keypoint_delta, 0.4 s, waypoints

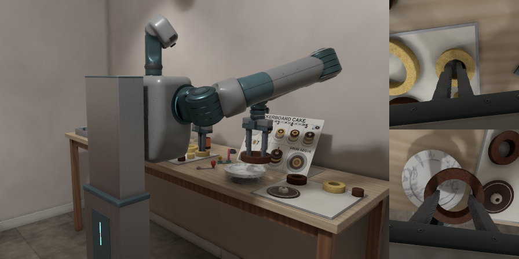R 273 347 1386, 0 100 0, 70 0 -72, 66. L 47 448 1871, 0 100 0, 70 0 -72, 12. Base. Camera 475, 0 17 99, 100 -1 0

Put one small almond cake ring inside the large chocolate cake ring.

R527499446501501509498501494 L559500462501500498504500501 B505519533
